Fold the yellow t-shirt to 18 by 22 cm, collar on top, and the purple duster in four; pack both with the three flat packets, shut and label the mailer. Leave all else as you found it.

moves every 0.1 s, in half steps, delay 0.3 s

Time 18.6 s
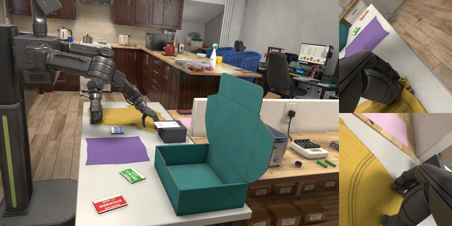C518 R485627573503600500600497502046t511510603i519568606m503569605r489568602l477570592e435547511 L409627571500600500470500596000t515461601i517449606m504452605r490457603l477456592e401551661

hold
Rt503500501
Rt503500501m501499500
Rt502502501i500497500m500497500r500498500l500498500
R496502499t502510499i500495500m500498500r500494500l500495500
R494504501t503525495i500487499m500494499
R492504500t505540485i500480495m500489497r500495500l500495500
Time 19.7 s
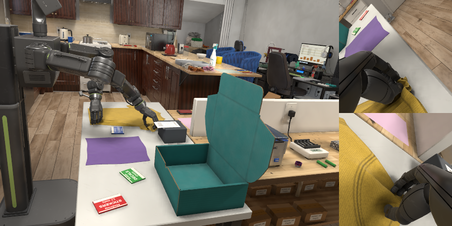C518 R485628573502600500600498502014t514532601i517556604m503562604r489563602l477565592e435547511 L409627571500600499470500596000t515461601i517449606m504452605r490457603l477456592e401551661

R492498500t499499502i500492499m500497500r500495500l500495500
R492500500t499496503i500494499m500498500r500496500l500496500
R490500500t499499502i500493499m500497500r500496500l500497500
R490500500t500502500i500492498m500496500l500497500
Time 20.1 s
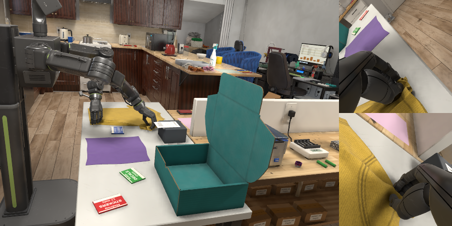C518 R483628573503600500600497502000t515542598i517553604m503554604r489554602l477556592e435547510 L409627571500600500470500596000t515461601i517449606m504452605r490457603l477456592e401551661

R490500500t501509496i500491497m500495499r500497500
R490500500t502518490i499485494m501492497l500497500
Rt503523486i499482492m501491496
R492500500t504527483i499480491m501491496r500499500
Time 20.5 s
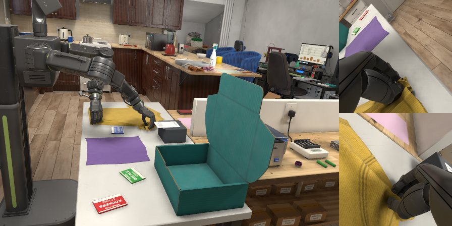C518 R482628573503600500600497502001t514538601i518551605m503552604r489549603l477551592e435547510 L409627571500600500470500596000t515461601i517449606m504452605r490457603l477456592e401551661

R490500500t504528481i498479490m500490496r500499500
R490500500i496478490m500489496r500498500l500499500
R490502500t504528480i499476489l500498500
Rm501489495r500498500
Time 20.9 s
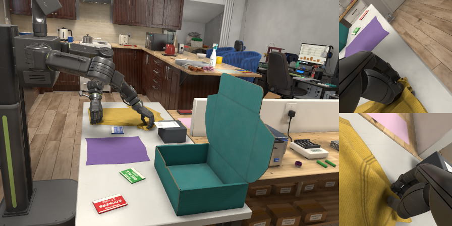C518 R481628573503600500600497502000t516539600i520550605m504550604r489548602l477549592e435547509 L409627571500600500470500596000t515461601i517449606m504452605r490457603l477456592e401551661

Rt504529480i498476489m501488495r500498500l500498500
hold
R498502500t504529479i498475488
Rr500499500l500499500
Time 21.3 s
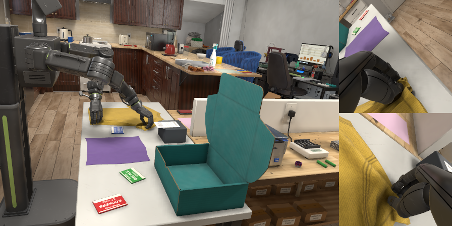C518 R480627573503600500600497502000t515540601i519551605m503549605r489545603l477547592e435547509 L409627571500600500470500596000t515461601i517449606m504452605r490457603l477456592e401551661

Rt504530479i499474488
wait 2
R500496502498500502500m501487494r500499500l500499500 L498500502500500500500
R499486506498498502500t505531478 L498496502496500499500
R502472513496494501500 L496490501493500497500
R502458521494490501500i498473487 L495482503489500496500
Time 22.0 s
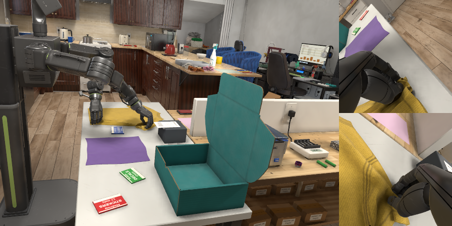C518 R480627573503600500600497502000t515540601i518551606m504549605r489543603l476545592e435547509 L409627571500600499470500596000t515461601i517448606m504452605r490457603l477456592e401551661

R501448527492488500500 L493476505487500495500
R500446531492488500500 L493474507485500495500
R500450535492488500500r500499500 L493476507485500495500
R499456538490486500500m498486493l501499500 L493480507483500495500
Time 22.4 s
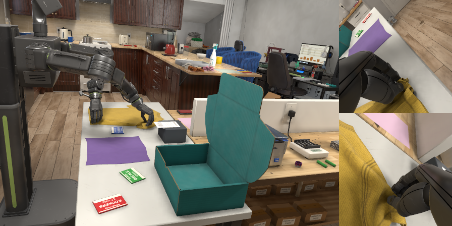C518 R480622575502600497600498506000t516539601i519551606m506549606r489543603l476544592e435544510 L409625571501600494471506595000t515460601i517448606m504452605r490457603l477456592e400552664

R498460542488486500500e507470540 L492480509483500495500
R495462546488484498500e507470548 L492482511481500494500
R494464552486484497500t503532477e506476552 L490482512481500494500
R492468555486482497500i497472486r500499500l500499500e506482556 L489484514479500494500
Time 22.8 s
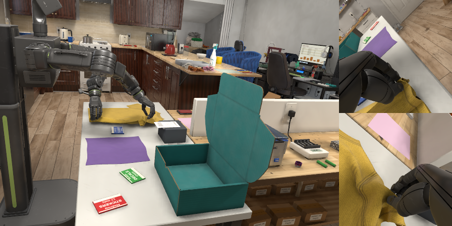C518 R481615581502600492599499514000t516540601i519551606m502546604r489542603l477544592e436539515 L408621572504599485471515594000t515460601i517448606m504452605r490457603l477456592e396555670

R491472559486482497500 L489486516479500494500
R489480559486482497500 L490490519479500494500
R487490559486484499500 L490494519481500494500
R487498557486484499500 L492498519481500492500
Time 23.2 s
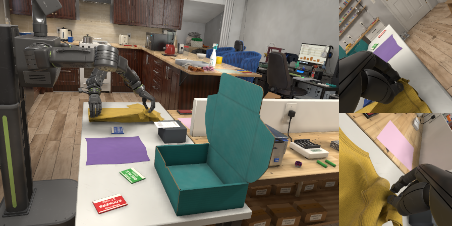C518 R480609590505599484597499524000t516541601i518552606m501544604r489541603l477543592e437535523 L407619574507596474471527592000t515460601i517448606m504452605r490457603l477456592e390559677

R487506557486486499500 L492502521483500493500
R487514559486486499500 L492506521483500495500
R485520558486486499500 L492508523483500495500
R483524556486486499500 L492508523481500494500
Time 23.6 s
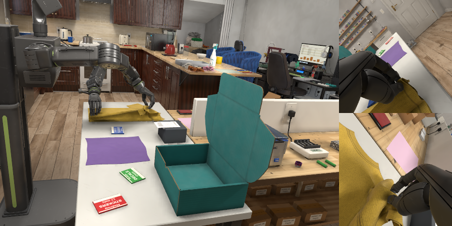C518 R479608598506597478595501531000t516541601i518552606m501544604r489541603l477542592e437534531 L406618576511593465473537589000t515460601i517448606m504452605r490457603l477456592e385563682

R484528552486486497500 L490510522483500495500
R485530548486486499500 L490510521483500495500
R486532542486486499500 L492512519485500495500
R487532538488488500500 L493514517487500495500r500501499
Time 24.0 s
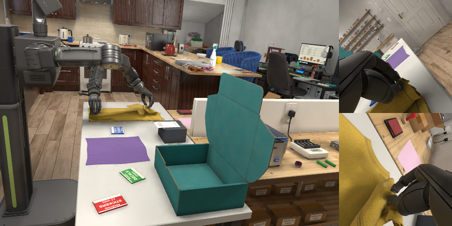C518 R477612607508595470592504538000t516541601i518552606m501544604r489541603l477542592e437536542 L405619580513589455474547585000t515460601i517448606m504452605r490457603l477456592e378568687

R488530530490490500500 L493514515489500496500
R490524521492492499500 L494510511491500496500
R493516513 L495506505
L498504502
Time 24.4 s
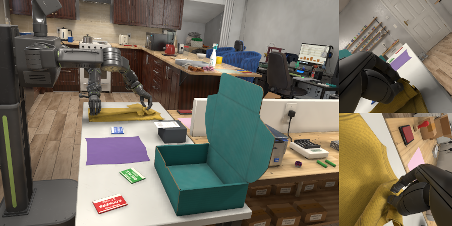C518 R475617614511592463589507545000t516541601i518552606m501544604r489541603l477542592e435540551 L404621583516584448475554580000t515460601i517448606m504452605r490458602l477456592e371571690

L498502500
Li499528486
hold
hold
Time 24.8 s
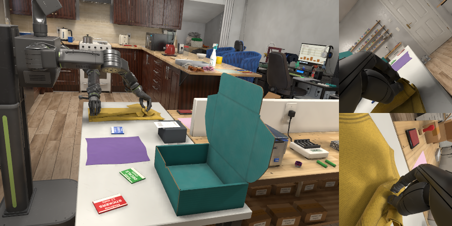C518 R474620617512591461588508547000t516541601i518552606m501543603r489541603l477542592e434543556 L404622584517582445476557578000t515460601i517448606m504452605r490458602l477456592e368573691

hold
hold
R499500496 L499498496
R499500494 L499498494
hold
R499498496500500502500
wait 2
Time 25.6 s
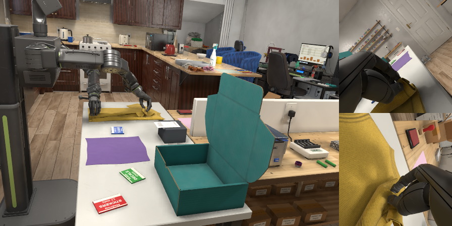C518 R474620616512591461588508547000t516541601i518552606m501543603r489541603l477542592e434543555 L404622583517582445476557578000t515460601i518448606m504452605r490458602l477456592e368574691

hold
R501502496 L498502498
R501506494 L499506496
R503510493 L501508496
R503510493 L501508494
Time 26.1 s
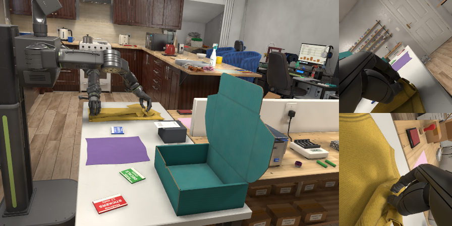C518 R474620616512591461588509547000t516541601i518552606m501543603r489541603l477542592e434543555 L404622583517582445476557578000t515460601i518448606m504452605r490458602l477456592e368574691

R501512492 L499508494
R501510492 L499506494
R501508494 L499504496
hold
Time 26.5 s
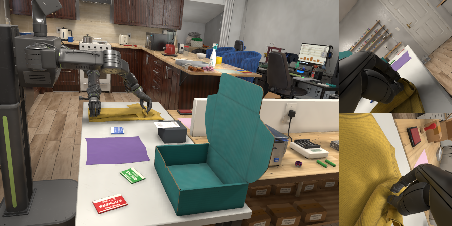C518 R475621615512591461588509547000t516541601i518552606m501543603r489541603l477542592e434544555 L404623583517582445476557578000t515460601i518448606m504452605r490458602l477456592e369575690

hold
hold
hold
Rt503528480i498473487m502493496r500501500l500501500 L498498500t503472481i499526488m500511494r500499500
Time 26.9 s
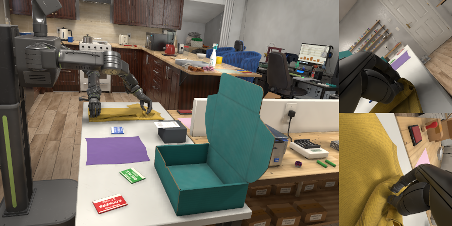C518 R475623615512591461588509547000t516541601i518552606m501543603r489541603l477542592e434545555 L404624582517582445476557578000t515460601i518448606m504452605r490458602l477456592e369575690

R498496500t500515492i498482493m502497499r500504500l499504500 L498498502t500486493i499517494m499506497r500496501l500496500
Rt498493501i499496498m502506501r501506499l499509500 L497498504t498505501i500505498m499499499r500492501l500492500
Rt497489503i500497499m501505502r500507500l500507500 L497498504t497511503i501502499m499498500r500492500l500494500
R498496500t497482503i501503499m501511501r500510500l500508500 L497498504t497517503i501497499m500494500r500492499l500492500
Rt497487502i501501499m501506501r500505500l501504500 L497496504t497513503i500498500m500496501r500496500l500496500
R498496500t499489501i500506500m501508500r500508500l500507500 L497496504t499511501i500493500m500493500r500493500l500493500
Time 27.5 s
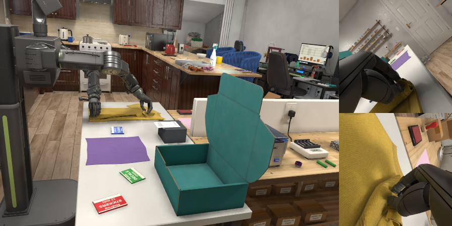C518 R475623615512591461588509547001t514536602i517551606m503547605r490546602l476549592e434545555 L404624583517582445476557578002t514464602i517450605m504451605r490452602l477450592e368575690

Rt500498500i500502500m500501500r500503500l500504500 L497496504t500502500i500498500m500498500r500497500l500496500
R498498502t501496500i500507500m500506500r500508500l500508500 L495498503t501504500i500494500m500494500r500493500l500493500
R498498502t501494500i500509500m500508500r500509500l500509500 L495498503m500496500
Ri500508500m500507500 Li500496500l500496500
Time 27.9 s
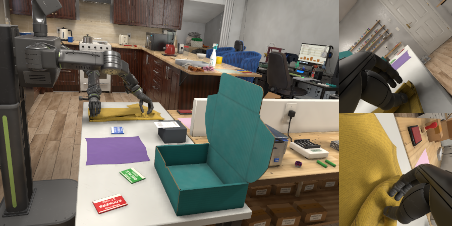C518 R475622615512591461588509547021t512522605i518555605m504556605r490555602l477556592e434545555 L404623584517582445476557578021t512478605i518445605m504444605r490445602l477444592e368574691

hold
R498498498
hold
hold
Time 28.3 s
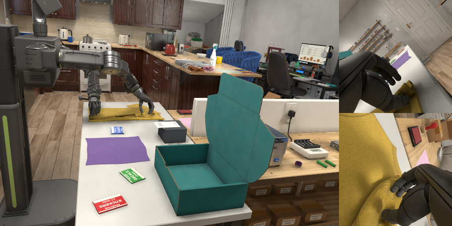C518 R475622615512591461588509547033t513517605i518562605m504562605r490563602l477564592e434545555 L403623585517582445476557578027t513481605i518441605m503441605r490440602l477439592e367574691

R495486503504502499500t500498500i500501500m500501500r500501500l500501500 L496492511500498502500t500502500i500499500m500499500r500499500l500498500
R492474511506502499500i500502500m500502500r500502500l500502500 L491484525502496502500
R489456514512504502500t500497500i500502500m500503500r500503500l500503500 L486472544505494505500t500504500i500496500m500496500r500496500l500496500
R488442512516504503500r500502500 L481464557509490508500t500501500i500498500m500498500r500498500l500499500
R487434504521502506500t500498500i500502500m500502500r500502500 L482458564512484514500t500504500i500496500m500496500r500496500l500496500
R483434493523496506500t500498500i500502500m500502500l500502500 L484456564515478517500t500502500i500499500m500499500r500499500l500499500
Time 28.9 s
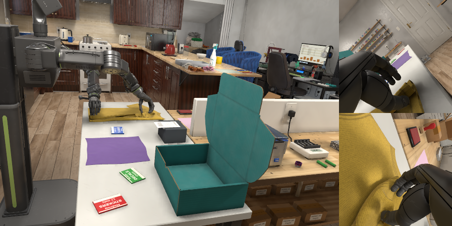C518 R475621616512592462588508546036t513515605i518564605m503564605r490564602l477566592e434544555 L403622586517582445475557578029t513482605i518440605m503440605r490439602l477437592e366573693

R479434482523494508500 L491454561517476519500t500504500i500496500m500496500r500496500l500496500
R475436471523492508500t500498500i500502500r500502500 L497454560517474519500t500501500i500499500m500499500r500499500l500499500
R471438460524492511500m500501500 L503452562517474519500t500503500i500497500m500497500r500496500l500497500
R469442449524492511500 L507452558517474519500r500499500l500499500
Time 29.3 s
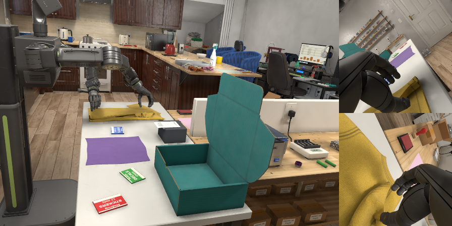C518 R472611618509596472588505546041t513513605i518566605m503566605r490567602l476568592e435538550 L400616597515586452465551579036t513485605i518436605m503436605r490436602l477434592e360563700

R472454452519494508500 L508458546513478517500t500503500i500497500m500497500r500498500l500498500
R479468459513496507500 L506470532510484512500r500499500
R486482475507496503500 L505482517m500499500
R494490487504498503500 L502492509504496503500r500499500
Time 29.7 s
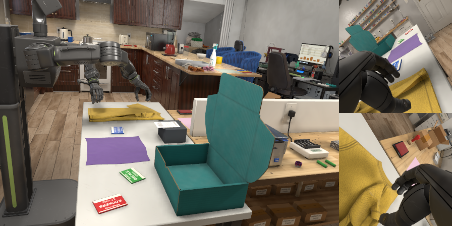C518 R468601613505599485586503551044t513511605i518568605m503568605r489569602l476570592e437532536 L400609608512592462449539577042t512488605i518434605m503433605r490433602l477431592e354550704

hold
hold
hold
hold
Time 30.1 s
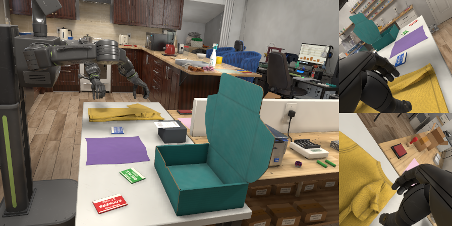C518 R466597608503600492585502553044t513511605i518568605m503568605r489569602l476570592e437530527 L401605612510594467441533574045t512489605i518432605m503432605r490432602l477430592e352544705

R501506496502506500500 L507498507504496501500i500501500m500501500
R505516493502510500500t500501500i500499500m500499500r500499500l501499500 L516496521507490503500m500501500r500501500l500501500e502478498
R512526490504518501500 L529494538513482507500t501493499i500504500m500502500e502466498
R517534487504524499500t500502500i500498500m500498500r500498500 L539492550519476510500t500498500i500502500m500502500r500502500l500501500e503466496
R519538487506528499500t500506500i500497500l500499500 L544492557520472512500t500493499i500504500m500503500r500502500l500501500e498472500
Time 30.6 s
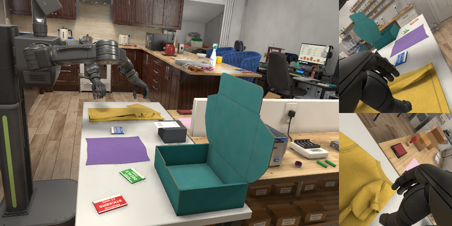C518 R466598608502600492586502551044t513511605i518568605m503568605r489569602l477569592e437531527 L403605614510594469440531574045t512489605i518432605m503432605r489432602l477430592e352543705

R519540487506530499500t500502500i500498500m500498500r500498500 L545492561522470512500t500489498i500507499m500505499r500502500l500502500e496486499
R519538487506530499500t500508499i500496500m500497500l500499500 L545492561522470512500t500501500i500501500m500501500
R515536486506530501500t500499500i499500500m500499500r500498500 L543492561522470512500t500502500i499500500r500502500
R514532488506530501500t500499500i500499500m500499500l500498500 L542492559522470512500t500505501i500498500m500499500l500502500
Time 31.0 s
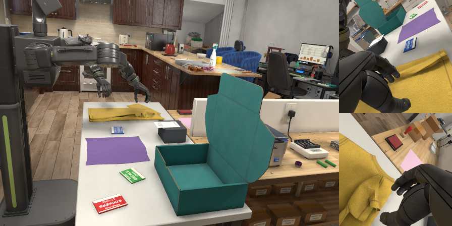C518 R469603606501600494592501540039t513514605i518566605m503566605r489567602l477568592e437533528 L409604622508597478429521568037t513484604i518436605m503435605r490433602l477432592e352538705

R512530490506530499500r500498500 L538490556522468510500m500501500r500502500
R510526492506528499500t500499500r500499500 L537492554519468510500
R505522493504524499500 L533492553515466507500t500499500i500501500m500502500r500502500l500501500
R505520495502516500500 L531494553509464504500t500495499i500502500m500501500r500501500
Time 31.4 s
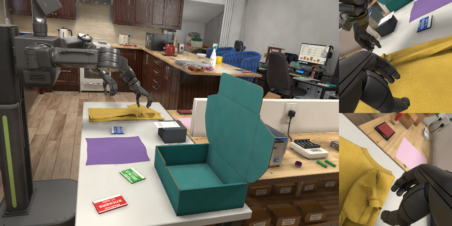C518 R472610605500600498598500522036t513515604i518564605m503564605r490565602l477566592e438539529 L417603634503600493416506555035t513484604i518437605m503436605r490436602l477434592e352535705

R503518496502512500500 L529494552506462501500t500499500i500501500m500501500r500501500l500501500
R503518496500508500500 L527494552502462500500t500494499i500502500m500501500l500501500
R503516496500508500500 L527494552502462500500t500501500i500500501r500501500l500501500
R503516496500508500500 L527494552500462500500t500496500i500502500m500501500l500501500
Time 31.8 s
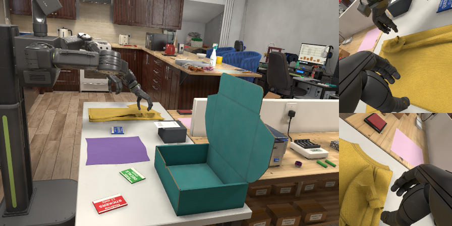C518 R473613604500600500599500511037t513515604i518564605m503564605r490564602l477566592e438541531 L422602642500600499408501540032t513482604i518438605m503438605r490437602l477435592e352534704

R503516496500508500500 L525494550500460500500t500502500i500499500m500499500r500501500l500501500e502496498
R503514496500506498500 L526494548500460500500t500501501i500501500m500501500r500501500l500501500
R503514496500506498500 L524494547502460500500m500499500r500501500l500501500
R501512496500506500500 L522496547502462498500m500502500r500501500l500501500
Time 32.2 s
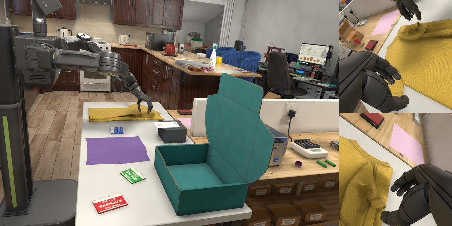C518 R474616604500600500600500507037t513515604i518564605m503564605r490564602l477566592e438543532 L426602650500600499402500519028t513480604i518439605m503439605r490438602l477436592e351535705

R501512496500508500500 L520496544502462498500i500501500r500501500l500501500
R501510496500508500500 L520496544500462498500t500499500l500501500
R501508496500508500500 L518494544500460500500i500501500m500501500r500501500l500501500
R500506498500506500500 L517494542500460500500l500501500
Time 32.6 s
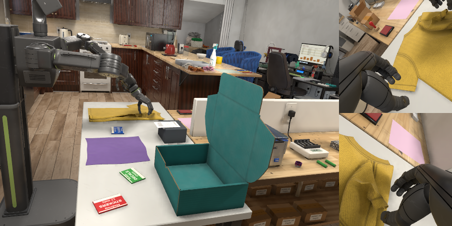C518 R474619603500600500600500502037t513515604i518564605m503564605r490564602l477566592e438545534 L431601659500600499400500494029t512482605i518440605m503439605r490439602l477437592e351535705

R500506498500506500500 L515494539502462500500t500498500r500501500l500501500
R498504498500506500500 L512496535502464500500t500499500m500501500
R498502498500506500500 L511496530502468500500i500501500r500501500l500501500
L506498523500474500500
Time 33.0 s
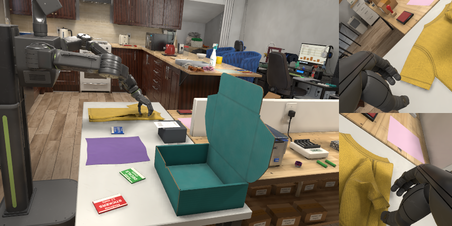C518 R475620603500600500600500499037t513515604i518564605m503564605r490564602l477566592e438546534 L433600666500600499403500474028t513481605i518441605m503440605r490440602l477438592e352535705

R498500498500504500500 L503498517500480498500e509494496
hold
hold
hold
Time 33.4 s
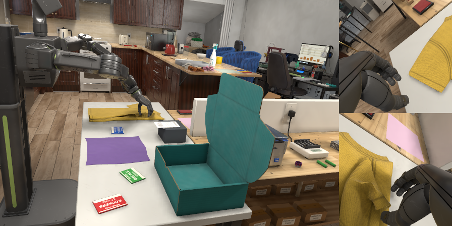C518 R475621603500600499600500496037t513515604i518564605m503564605r490564602l477566592e438546535 L435600671500600499409500458026t513480605i518442605m503441605r490441602l477439592e354535704

hold
R497502504
R497506507 L500498498
R494510511
R494512511
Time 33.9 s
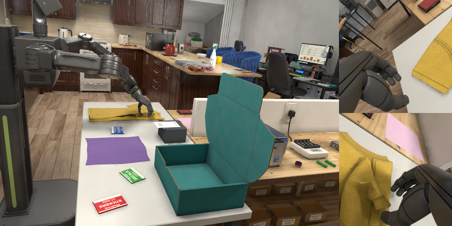C518 R475621603500600499600500495037t513515604i518564605m503564605r490564602l477566592e438547536 L435600672501600500411500454026t513480605i518442605m504441605r490441602l477439592e354534704

R495508507 L498498498
hold
hold
hold
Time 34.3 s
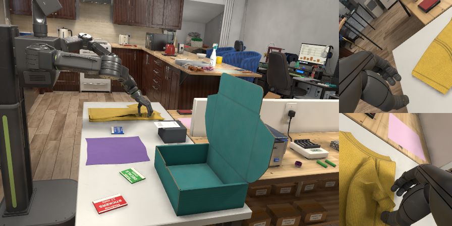C518 R474623605500600499600500495037t513515604i518564605m503564605r490564602l477566592e438548537 L436600672501600500411500455026t513480605i518442605m504441605r490441602l477439592e354534704

Rt500503500i500497500m500497500r500497500l500499500
Rt500506500m500498500r500494500l500494500
Rt501520495i500490498m500494498
Rt500504500i500498500m500498500r500498500l500498500
Rt501513497i500492499m500494499r500495500l500495500
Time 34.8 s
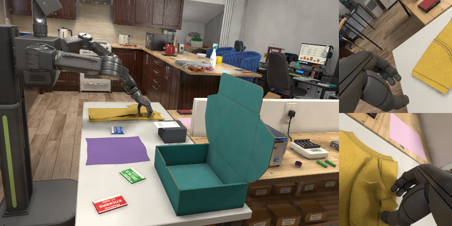C518 R474623605500600499600500495032t513517604i518562605m504562605r490562602l477564592e438548538 L436600672501600500411500455026t513480605i518442605m504441605r490441602l477439592e354534704

Rt500493502i500501501m500500501r500499500l500499500
Rt500502500i500498500m500499500r500496500l500496500
Rt501510497i500494498m500497499r500496500l500496500
Rt502521492i499489497m500494498
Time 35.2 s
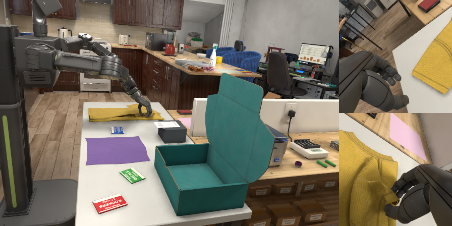C518 R474623605500600499600500495016t513528603i518556605m504558605r490557602l477559592e438548538 L436600672501600500411500455026t513480605i518442605m504441605r490441602l477439592e354534704

Rt504529485i499484494m500491497l500497500
Rt503524485i499485494m500491497r500498500l500497500
Rt504524485i500482493m500492498r500498500
Rt504523485i500481492m500493498r500497500l500497500
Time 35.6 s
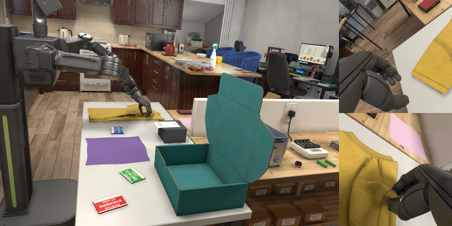C518 R474623605500600499600500495000t514539599i517551604m504553603r490553602l477555592e438548538 L436600672501600500411500455026t513480605i518442605m504441605r490441602l477439592e354534704

Rt504523485i498480491r500497500l500497500
Rt504520486i492483492m501492497r500496500l500496500
Rm501491497
Ri496480491m502489496r500497500l500497500
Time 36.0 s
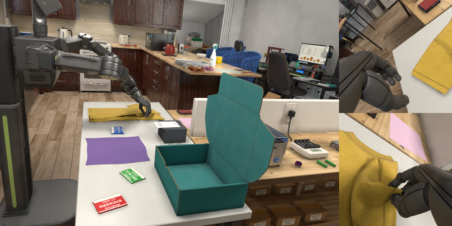C518 R474623605500600499600500495000t513547596i525547603m503550603r490551602l477552592e438548538 L436600672501600500411500455026t513480605i518442605m504441605r490441602l477439592e354534704

Rt506519487
Rm501488495r500498500
Ri496479490
Rt507520486i496478490l501499500
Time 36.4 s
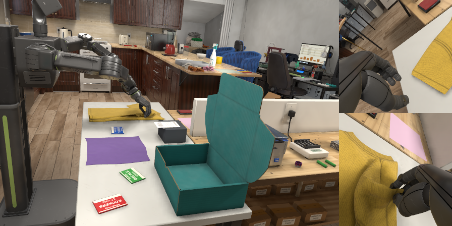C518 R474623605500600499600500495000t511548596i521549604m503551605r490547602l476548592e438548538 L436600672501600500411500455026t513480605i518442605m504441605r490441602l477439592e354534704

Rm502487494r500499500
Rt507520485i496477489r500499500l500498500
Rm502486494
Rr500499500
Ri496476489
Rt507521484
R498492498500498498500
R500480498500496498500i496476488m502486493r500499500l500499500
R501464496498492500500i496475488
R503446496496488499500
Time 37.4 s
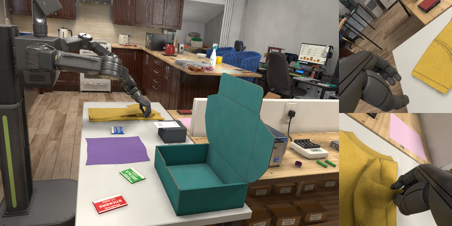C518 R474623605500600499600500495000t511548597i520550606m502551606r490544602l476545592e438548538 L436600672501600500411500455026t513480605i518442605m503441605r490441602l477439592e354534704

R505436495494486499500t507522484
R508432491492486499500
R508432489492484499500m500485493
R511432486492484499500t507522483
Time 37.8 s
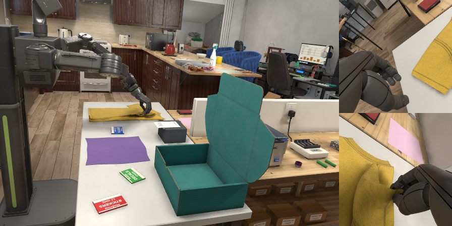C518 R474616605501600498600499501000t511548598i521550606m504551606r490543602l476544592e438544536 L436600672501600500411500455026t513480605i518442605m504441605r490441602l477439592e354534704

R514434480492484499500m501485493
R515436474490484498500i496475487r500499500
R518438469490484498500
R521440465490486498500
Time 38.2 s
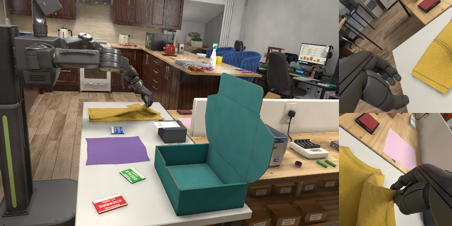C518 R476605603502600493600499510000t510548598i520549606m500550606r490543602l476544592e438537532 L436600672501600500411500455026t513480605i518442605m503441605r490441602l477439592e354534704

R518448467492488499500
R515460472494490499500e496474479
R510474481e497482485
Re499490496
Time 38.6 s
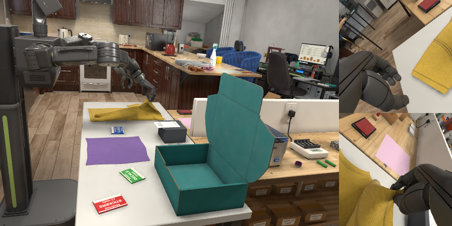C518 R479596599504599488599498517000t510548598i520549606m501551606r490542602l476544592e437532529 L436600672501600500411500455026t513480605i518442605m504441605r490441602l477439592e354534704

hold
hold
R498498498
hold
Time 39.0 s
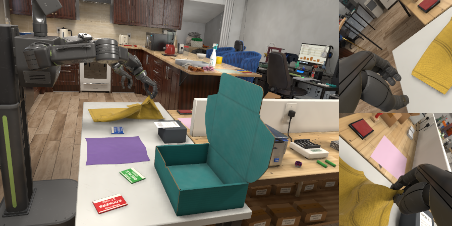C518 R481592596504599487598498521000t510548598i520549606m501551606r490542602l476544592e437529525 L436600672501600500411500455026t513480605i518442605m504441605r490441602l477439592e354534704

hold
hold
R498498498
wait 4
R495502507498496500500
R490506521494492501500
R487512536488488500500
R483516548484486499500
R479522555482484499500
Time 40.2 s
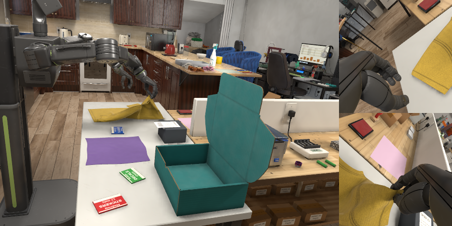C518 R481592596504599486598499521000t510548598i520549606m501551606r490542602l476544592e437529526 L436600672501600500411500455026t513480605i518442605m503441605r490441602l477439592e354534704

R479524557482482499500
R479526557482482499500
R479528555482482499500
R480532553482482499500
